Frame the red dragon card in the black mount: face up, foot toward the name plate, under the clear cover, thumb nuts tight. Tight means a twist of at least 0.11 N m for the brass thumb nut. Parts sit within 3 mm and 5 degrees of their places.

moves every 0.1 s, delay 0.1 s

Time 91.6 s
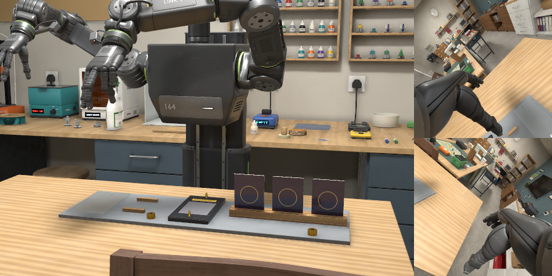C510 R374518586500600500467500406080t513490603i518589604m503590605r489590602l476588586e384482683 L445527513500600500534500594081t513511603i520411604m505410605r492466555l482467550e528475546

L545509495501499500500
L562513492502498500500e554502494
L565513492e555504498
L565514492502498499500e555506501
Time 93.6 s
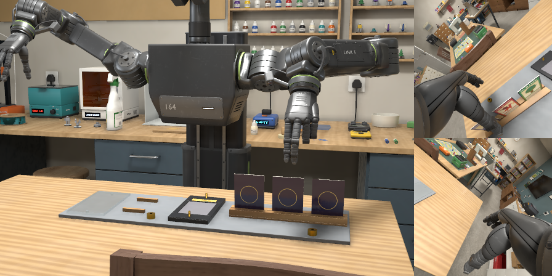C510 R374518586500600500467500406080t513490603i518589604m503590605r489590602l476588586e384482683 L544550499501600509526491596081t513511603i520411604m505410605r492466555l482467550e606506568

hold
L499499501500500499500
L500502501t500497501i500505501m500503500
L501513502t500492501i500511501m500508500
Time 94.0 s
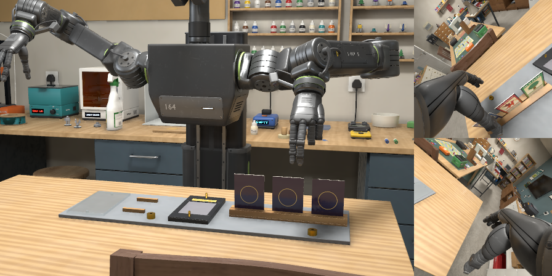C510 R374518586500600500467500406080t513490603i518589604m503590605r489590602l476588586e384482683 L545550499502600509526490596081t513511603i520411604m505410605r492466555l482467550e606506569

L501525504501500500500t500488501i500514501m500512500
L501529504t500488500i500512500m500512500
L501528505t500489500i500511500m500512500
L501523504t500488500i500511500m500512500
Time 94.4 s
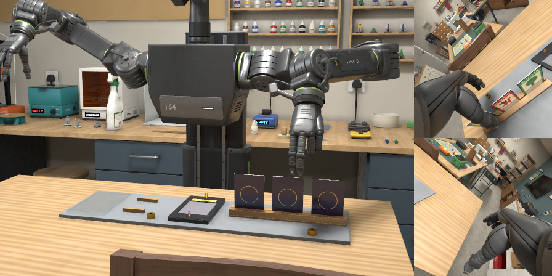C510 R374518586500600500467500406080t513490603i518589604m503590605r489590602l476588586e384482683 L546557500503599510526489596063t513499605i520425606m505422605r492466555l482467550e606508569

L501519503t500486500i500511500m500512500
L500512502t500487500i500507500m500512500
Li500506500m500505500
L500501501t500497500m500505500
